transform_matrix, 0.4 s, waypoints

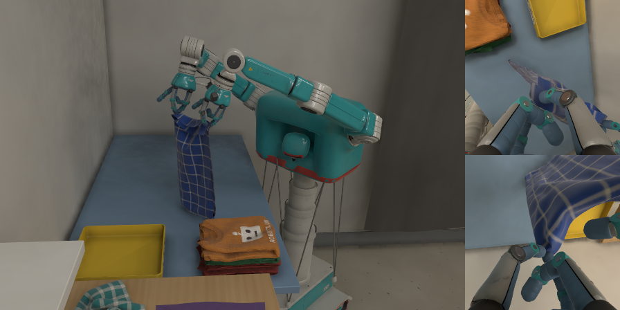R 583 -165 381, 29 -2 -96, 95 10 28, 0, tips 0 -4 121, -17 0 79, 0 9 123, -98 0 106. L 591 -12 375, 28 -22 -93, 93 -17 32, 0, tips 0 3 120, -17 0 79, 0 -10 124, -98 0 106. Base. Camera 1446 894 786, -68 -63 -38, -69 72 4
right matrix: -0.093 0.954 0.285 0.583 0.995 0.102 -0.016 -0.165 -0.044 0.282 -0.958 0.381; gripper: 0.000; thumb: 0.000 -0.004 0.121; index: -0.017 0.000 0.079; middle: 0.000 0.009 0.123; ring: -0.098 0.000 0.106
left matrix: 0.226 0.934 0.276 0.591 0.960 -0.166 -0.225 -0.012 -0.164 0.316 -0.934 0.375; gripper: 0.000; thumb: 0.000 0.003 0.120; index: -0.017 0.000 0.079; middle: 0.000 -0.010 0.124; ring: -0.098 0.000 0.106
base: 0.000 0.000 0.000

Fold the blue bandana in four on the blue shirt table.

right matrix: -0.115 0.932 0.342 0.602 0.991 0.129 -0.019 -0.166 -0.062 0.337 -0.939 0.384; thumb: 0.000 -0.001 0.119; index: -0.017 0.000 0.080; middle: 0.000 0.001 0.119
left matrix: 0.253 0.908 0.333 0.610 0.956 -0.182 -0.231 -0.014 -0.149 0.377 -0.914 0.378; thumb: 0.000 -0.001 0.118; middle: 0.000 -0.001 0.119
base: -0.001 0.000 -0.001
